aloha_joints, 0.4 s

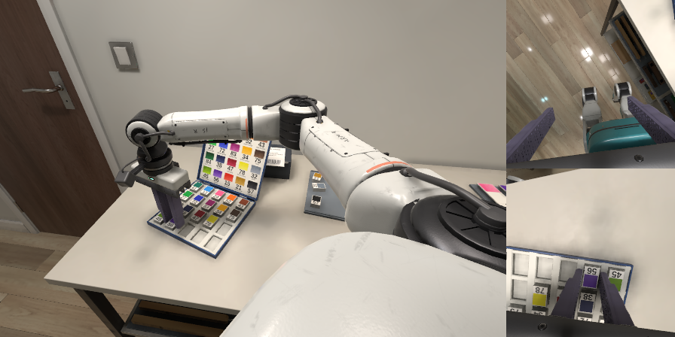R joints 86 47 -89 84 -92 88 -61, 527 -290 26, 0 0 -100, 99 13 0, 30. L joints 138 32 -91 111 -43 98 -98, 288 100 318, 0 0 -100, 0 -100 0, 128. Torso joints 291. Base. Head -55 35. Camera 121 -72 478, 47 -67 -57, -82 -57 0
[2.415, 0.565, -1.585, 1.931, -0.744, 1.714, -1.717, 1.00, 1.498, 0.818, -1.558, 1.459, -1.611, 1.528, -1.057, 0.24, 0.291, 0.000, 0.000, 0.000, -0.960, 0.610]

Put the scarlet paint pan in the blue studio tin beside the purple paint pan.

[2.415, 0.564, -1.585, 1.931, -0.744, 1.714, -1.717, 1.00, 1.558, 0.955, -1.524, 1.592, -1.575, 1.608, -0.905, 0.28, 0.291, 0.000, 0.000, 0.000, -0.958, 0.610]
